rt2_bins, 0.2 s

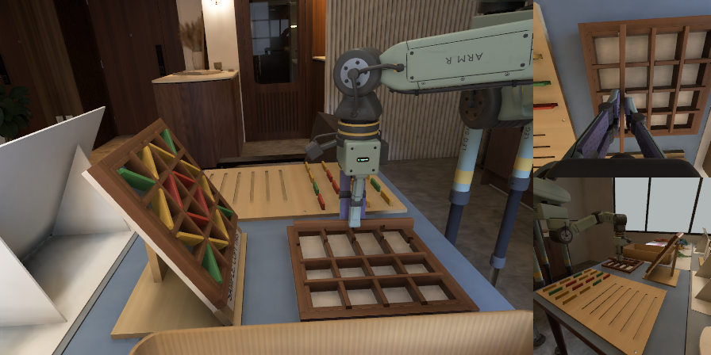R 619 65 68, 0 0 -100, 37 93 0, 7. Base. Camera 915 489 354, -28 -88 -38, -94 33 -5

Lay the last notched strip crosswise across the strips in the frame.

0 126 132 123 128 128 138 255 128 128 128
